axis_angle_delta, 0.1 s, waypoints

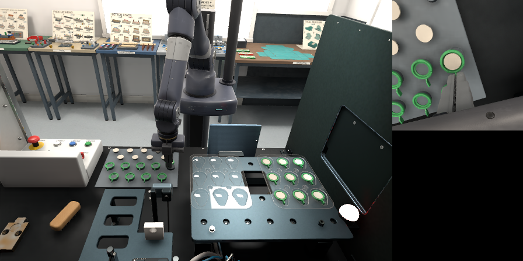R 481 -126 52, 0 0 -100, 4 100 0, 1. Base. Camera 1140 -66 646, -83 4 -56, 3 100 4

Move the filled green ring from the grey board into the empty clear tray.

position: 0.1 -0.2 2.4; rotation: 0.21 -0.38 0.90 0.2; gripper: 0.0
base: 0.0 0.0 0.0
